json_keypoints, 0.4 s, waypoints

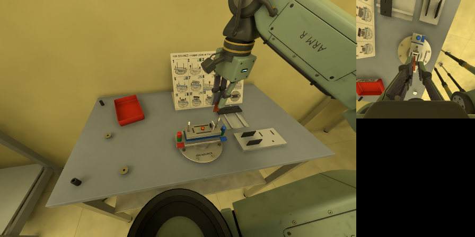R 558 -122 1087, 2 1 -100, -91 -41 -2, 11. Base. Head 2 45. Camera 237 2 1330, 70 2 -71, 3 -100 0
{"arm": {"points": [555.4, -123.1, 1207.4, 572.1, -115.6, 1087.8, 543.5, -128.6, 1087.1]}, "base": [0.0, 0.0, 0.000], "head": [0.031, 0.793]}

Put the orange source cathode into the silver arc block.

{"arm": {"points": [552.7, -99.1, 1201.0, 562.5, -87.0, 1081.3, 545.0, -108.5, 1080.9]}, "base": [-0.1, -0.1, 0.000]}
